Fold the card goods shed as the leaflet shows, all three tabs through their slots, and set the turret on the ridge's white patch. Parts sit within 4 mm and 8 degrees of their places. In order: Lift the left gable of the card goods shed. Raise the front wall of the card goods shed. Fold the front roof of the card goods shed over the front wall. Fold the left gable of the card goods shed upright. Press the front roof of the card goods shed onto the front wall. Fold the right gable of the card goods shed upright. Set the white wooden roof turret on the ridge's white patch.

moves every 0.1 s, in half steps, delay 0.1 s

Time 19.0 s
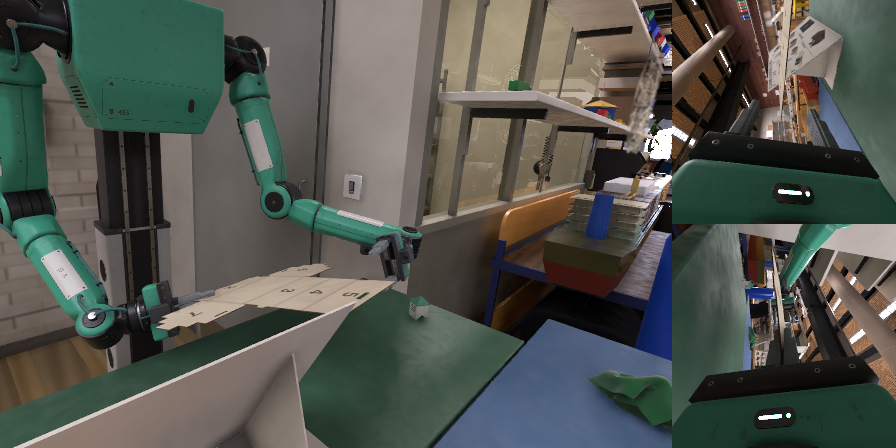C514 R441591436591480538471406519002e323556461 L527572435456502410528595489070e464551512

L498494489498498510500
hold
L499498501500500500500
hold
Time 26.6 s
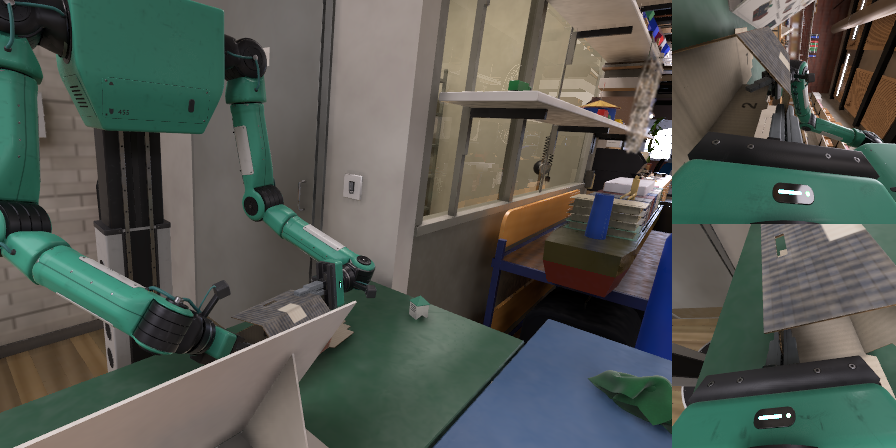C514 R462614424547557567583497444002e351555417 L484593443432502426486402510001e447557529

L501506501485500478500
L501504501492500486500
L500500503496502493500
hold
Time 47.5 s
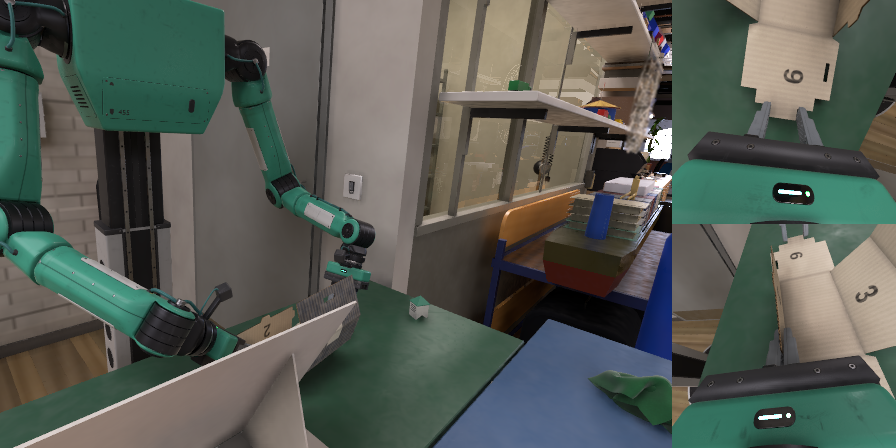C514 R462614424546557568583501444002e352555417 L508616470481594471417500556039e459551556

L477422469
L472430461
L473448462
L484474480
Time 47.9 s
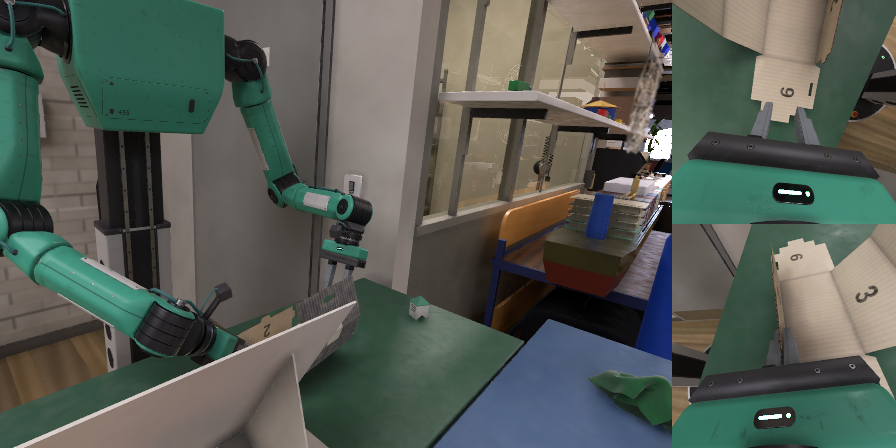C514 R462614424546557568583500444002e352554417 L504600464481594471417501556034e461551556

Le495504488
L499498501
hold
R496498501
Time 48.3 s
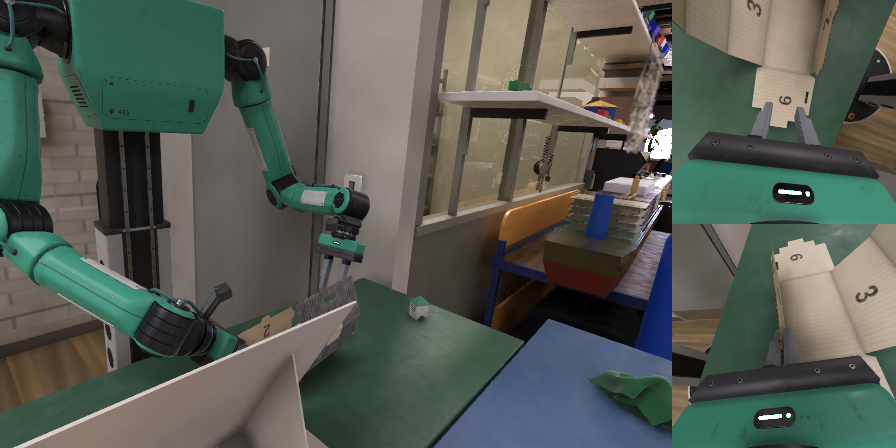C514 R462614424546557568583500444002e352554417 L502596462481594471417500556034e460552553

R493498504 L499498499500496503500
R485496511499500499500 L497496497498490507500
R474496519497500497500 L499496496495484510500
R464498523497500497500 L500496494495480513500
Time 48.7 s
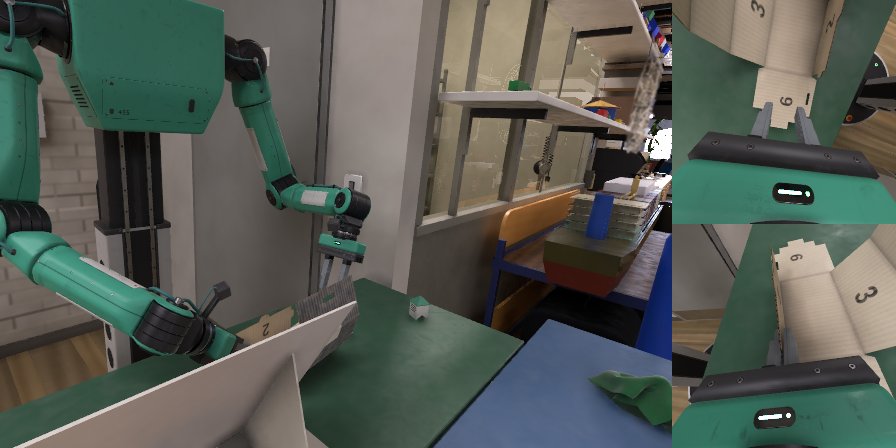C514 R461614425546557568583500444002e350555417 L502596461480593470415498553034e460552553

R462498524497500497500 L499496493497476517500
R465500524497500497500 L500498492496474520500
R475502518 L499498490498474521500
R485502511499500499500 L500496492498474521500
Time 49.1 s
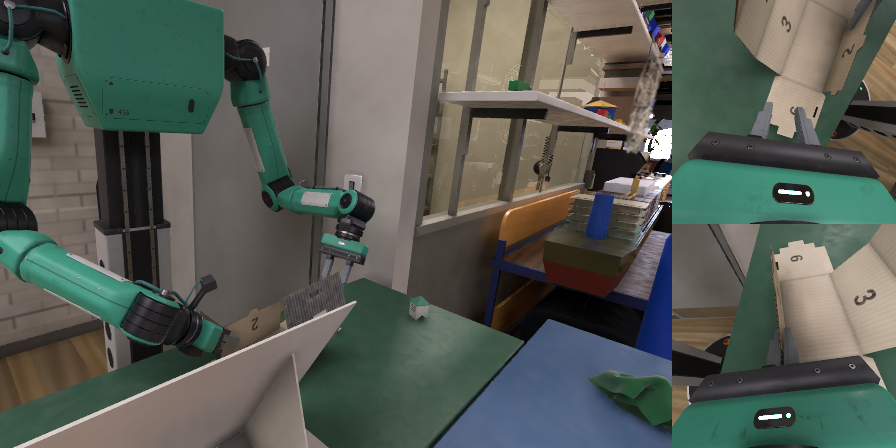C514 R454613429548557567583497444002e341556420 L502596460475590464409491540034e457553550

L500496492498474524500
L500496492498474527500
L502496490498472527500
L502494490498472524500
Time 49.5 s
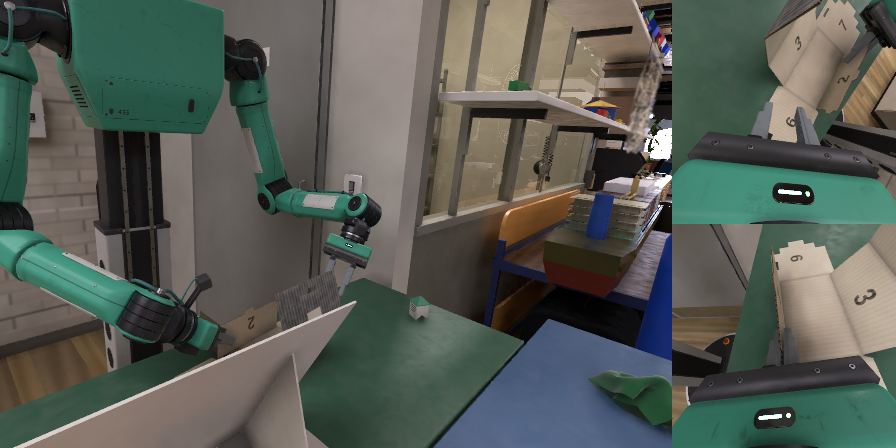C514 R451614431548557566583495444002e339556421 L503596458466583456406472519034e454555545

L500494492498472524500e484508471
L500494492499474525503
L502496490500474527500
L502494490500476527510
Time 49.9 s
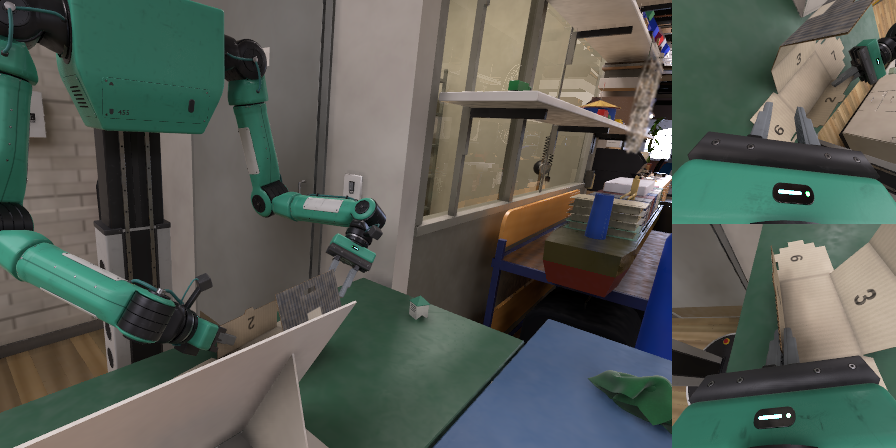C514 R452614431548557566583496444002e339556421 L503595456462577448410457502034e451556540

L500496492500478527500
L500496492500478530508
L502496493502478531500
L502494490503480530508
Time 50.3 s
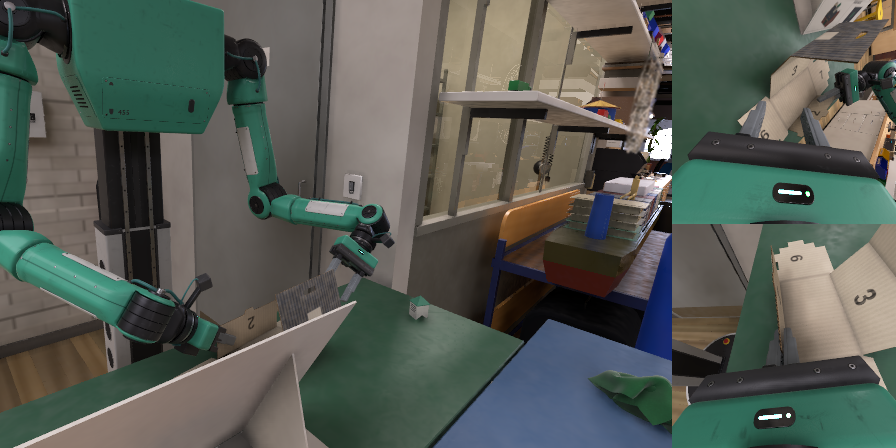C514 R452614431548557566583496444002e339556421 L504594454456568441422439487052e450557535

L502494490503480530500
L502494493502480531509
L502494493502480531500
L502494490505480531500
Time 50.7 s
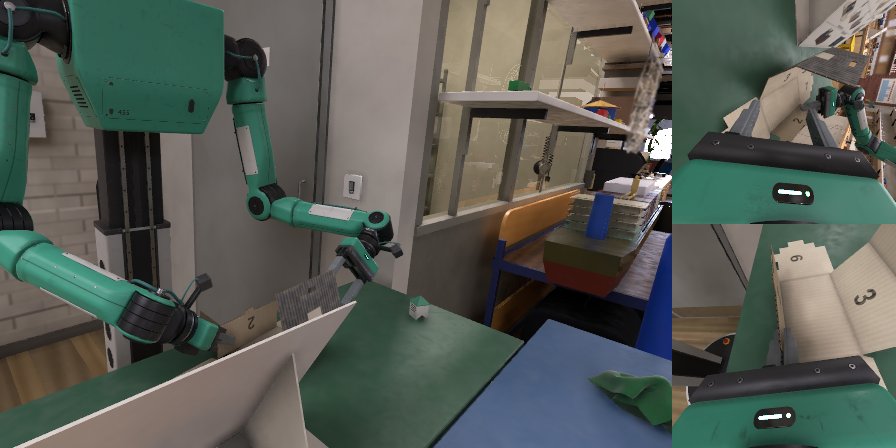C514 R452614431548557566583496444002e339556421 L505593451451557434444421473069e450557530

L500494492506484533500
L502494493504486534500
L502494493504486534500
L502494493506486533500
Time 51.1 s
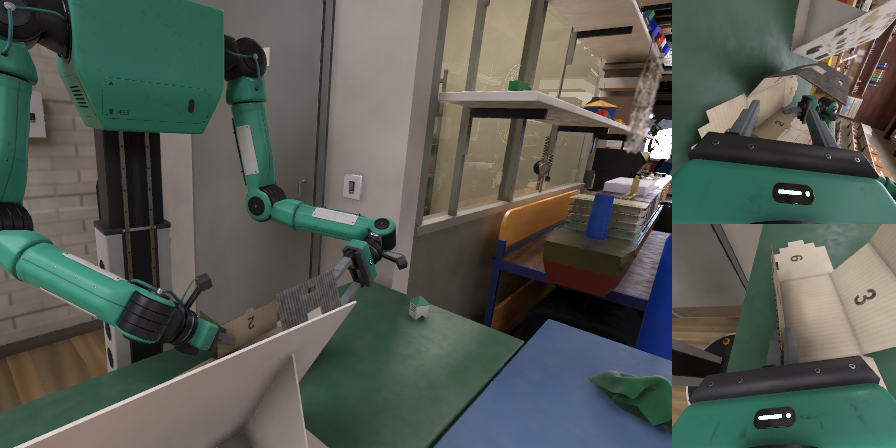C514 R451614431548557566583496444002e339556421 L506592449446546429470411465069e451557526

L502494493506488533500
L503492492504488534500e519496496
L502494493506488536500e517496501
L503494494506488536500
